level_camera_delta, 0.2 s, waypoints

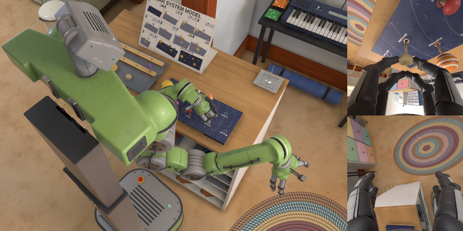R 398 1184 440, 42 91 -3, -68 29 -67, 126, tips 18 -74 147, 18 74 147, -18 74 147, -18 -74 147. L 137 1298 795, 52 85 7, -13 0 99, 25, tips 18 22 146, 18 -19 146, -18 -4 145, -18 5 145. Base. Camera 2260, -3 85 52, 100 3 0

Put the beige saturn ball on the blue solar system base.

R500500500500500500500 L501503501500500500486t500478490i500532484m500528482r500471482 B500500500
